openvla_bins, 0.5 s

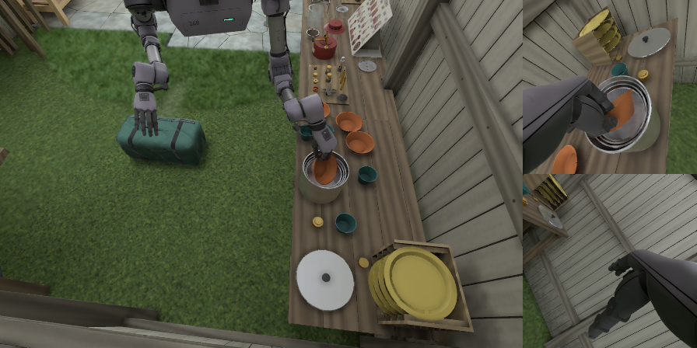R -434 -182 1014, -9 89 44, 39 44 -81, 96, tips 15 -12 123, 26 105 124, 5 106 125, -16 106 122, -40 102 103. L 233 -71 1040, -2 47 88, -63 -69 35, 0, tips 16 -41 123, 21 -55 125, 5 -53 125, -12 -43 56, -28 -40 51. Base. Camera 1867, -2 -51 -86

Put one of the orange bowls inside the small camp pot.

128 128 128 128 128 128 255 128 128 128 128 128 128 128 128 128 128 128 128 128 128 128 133 158 171 128 128 128 0 128 128 128 128 128 128 128 128 128 128 128 128 128 128 128 128 128 128
